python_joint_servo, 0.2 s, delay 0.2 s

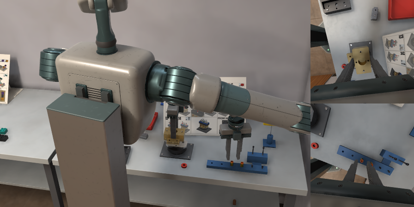R joints 50 63 -85 117 -121 71 32, 437 -356 918, 0 0 -100, 45 -89 0, 34. L joints 68 9 -99 101 66 -83 20, 463 -63 961, 0 1 -100, 97 23 0, 56. Torso joints 929. Base. Camera -897 -624 2019, 77 37 -52, 41 -91 -4
right.servo_j([0.875, 1.098, -1.489, 2.039, -2.116, 1.241, 0.551])
right.gripper.move(0.034)
left.servo_j([1.185, 0.149, -1.736, 1.769, 1.145, -1.446, 0.346])
left.gripper.move(0.056)
torso.move(0.929)
base.move(0.000, 0.000, 0.000)

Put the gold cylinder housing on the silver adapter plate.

left.servo_j([1.173, 0.124, -1.747, 1.745, 1.131, -1.434, 0.319])
left.gripper.move(0.045)
